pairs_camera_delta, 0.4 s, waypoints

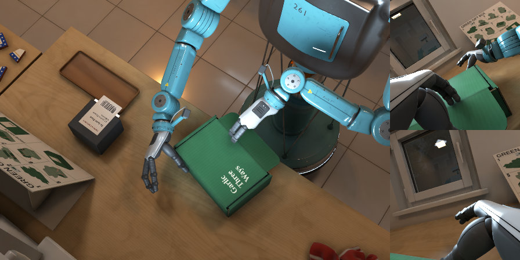R -70 138 1388, 46 89 4, -76 42 -49, 96, tips 13 -11 123, 21 106 124, 4 106 126. L 126 3 1418, -34 48 81, 62 -54 57, 54, tips 4 0 123, 21 -67 123, 4 -71 121. Base. Camera 1382, -2 -42 -91

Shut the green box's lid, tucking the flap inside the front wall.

R: position x=+10 y=+1 z=+2 rotation rx=+0.4 ry=+1.0 rz=-1.0 thumb thumb_x=+19 thumb_y=-30 thumb_z=-17 index index_x=+0 index_y=+0 index_z=-1 middle middle_x=+0 middle_y=+0 middle_z=+0 | L: position x=-6 y=+8 z=+3 rotation rx=+0.9 ry=+0.5 rz=+0.4 grip=-14 thumb thumb_x=+12 thumb_y=-45 thumb_z=-6 index index_x=+0 index_y=+6 index_z=-1 middle middle_x=+0 middle_y=-3 middle_z=+2 | base forward=+0 left=+0 turn_left=+0.0
